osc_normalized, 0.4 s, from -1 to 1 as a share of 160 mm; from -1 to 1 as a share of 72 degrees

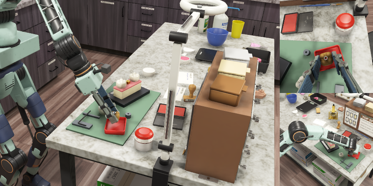R 711 -218 62, 50 17 -85, 35 -94 1, 36. Base. Camera 1164 -1109 701, -33 81 -48, 92 40 5

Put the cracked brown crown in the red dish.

[0.022, -0.005, -0.028, 0.000, 0.000, 0.000, 0.98, 0.000, 0.000, 0.000]
